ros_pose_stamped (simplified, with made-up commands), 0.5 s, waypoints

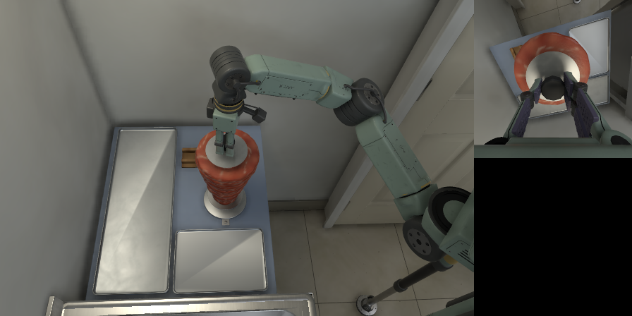R 742 179 325, 0 0 -100, -48 88 0, 37. Base. Camera 388 591 1089, 33 -43 -84, -75 -66 4
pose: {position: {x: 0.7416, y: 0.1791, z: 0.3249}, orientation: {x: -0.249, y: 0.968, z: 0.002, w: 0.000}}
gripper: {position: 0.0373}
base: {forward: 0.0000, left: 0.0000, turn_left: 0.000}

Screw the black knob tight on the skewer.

pose: {position: {x: 0.7417, y: 0.1792, z: 0.3240}, orientation: {x: 0.269, y: 0.963, z: 0.002, w: 0.001}}
gripper: {position: 0.0336}
base: {forward: -0.0001, left: -0.0002, turn_left: 0.000}
